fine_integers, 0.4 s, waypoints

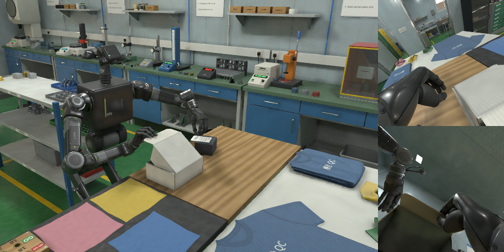R 444 -20 1015, 98 18 4, -4 0 100, 0, tips 14 44 122, 16 56 125, 4 60 123, -12 57 122, -26 58 109. L 580 158 1014, 16 -30 -94, -99 -1 -16, 3, tips 15 -38 124, 21 -56 126, 4 -56 125, -12 -57 122, -28 -58 109. Base. Camera 1551 -1047 1659, -61 71 -36, 76 65 1
44390,-2033,101477,10877,13085,13575,0,1367,4383,12172,1608,5588,12505,404,5975,12294,-1216,5721,12171,-2646,5830,10902,57961,15787,101445,21094,-21374,4929,290,1505,-3800,12429,2129,-5620,12569,437,-5560,12486,-1245,-5661,12171,-2797,-5802,10900,0,0,0

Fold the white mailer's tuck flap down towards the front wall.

44802,-2206,101877,10894,13080,13572,57,1838,5775,11580,2005,3831,11749,406,6063,12300,-1258,5556,12065,-2748,5812,10903,59590,13891,101945,19248,-23497,3058,302,1526,-3824,12418,2130,-5613,12569,438,-5578,12495,-1245,-5688,12168,-2789,-5798,10901,10,-5,0
